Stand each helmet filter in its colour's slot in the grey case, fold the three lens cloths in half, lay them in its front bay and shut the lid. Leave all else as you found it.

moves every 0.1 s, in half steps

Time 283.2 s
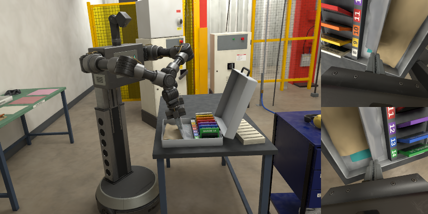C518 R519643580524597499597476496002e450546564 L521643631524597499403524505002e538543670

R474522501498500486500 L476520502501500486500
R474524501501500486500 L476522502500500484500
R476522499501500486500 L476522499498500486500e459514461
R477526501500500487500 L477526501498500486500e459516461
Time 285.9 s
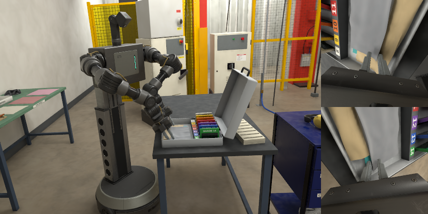C518 R506659580547588498588453496010e431562551 L508659632547588498412547504016e515558652

R494482500500500503500 L494484500501500502500
R494476500501500504500 L493478501501500504500
R496470501501500507500 L494474502500500506500
R498466501501500510500 L497470503499500508500
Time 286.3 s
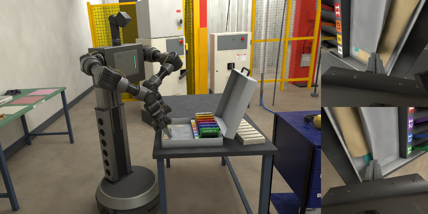C518 R504654580544590498590456496002e431558551 L507655632544590498410544504002e517555653

R504460502500500516500 L503464500500500513500
R510452499501500523500 L507458499503500519500e545454528
R510444497502502524500e530464517 L514454501501500523500e555448540
R506438495503504521510 L517452501501502526510
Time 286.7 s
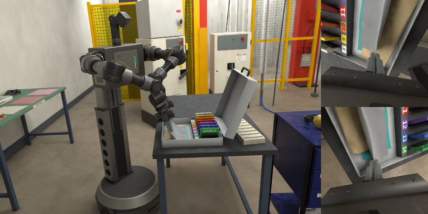C518 R506644580531595499595469495002e437550553 L509646632532595498406532505002e525546658

R495432488503510516505e516430513 L521450506502508524505
R487422482504514507506e500420503 L526446509504512520508
R478416477504516502500e470430486 L531446515503518516500
R474412475506518498504e451442476 L534446516503520513512
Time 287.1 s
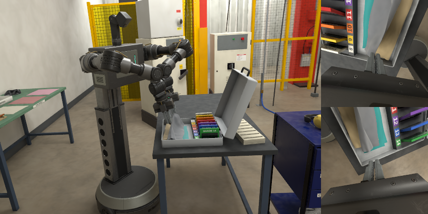C518 R503629576527596499595473485009e436537553 L514636634519598498403519515012e536536669

R471412472506520495500 L536448517505522512500
R472412474506520495503 L536448517505524512505
R472412474505520496500 L537448519503524513500
R474410475506520498503 L538448520502524512505
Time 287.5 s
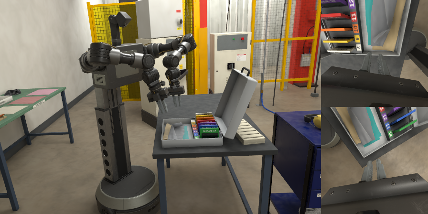C518 R497611571530595499591471470015e424526549 L522625637511599498406511531024e544528681

R474410475507520496500 L538448520503522510500
R472410474506520495503e445450494 L537448519503522510505
R471412472506520495500e448452497 L534452516503522510500
R471412472506520495504e448452500 L530456514503520510500
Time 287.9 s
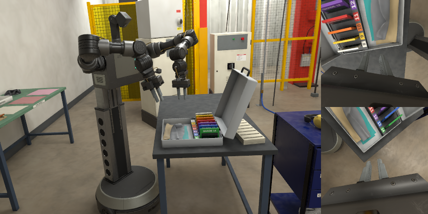C518 R492592565533594498585469457022e413517547 L529615641503600499411504546029e549521692

R472412474506520498500 L523466512504514507500
R472412474506520498500 L516478510502510506500
R474416475505520496500 L508490504
R478422477505518496503
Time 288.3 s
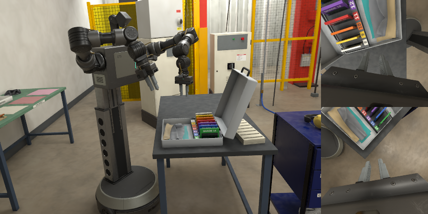C518 R486575560536593497577469444025e403509548 L532611642500600500414500551029e550518696

R482442481505514496500
R490462488503508497500
R495482494
hold
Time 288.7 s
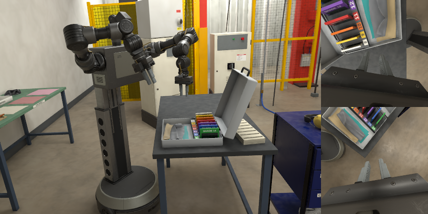C518 R484568558537593497573469440025e399505548 L532611642500600500414500551029e550518696

hold
hold
hold
B503500505
B510500519
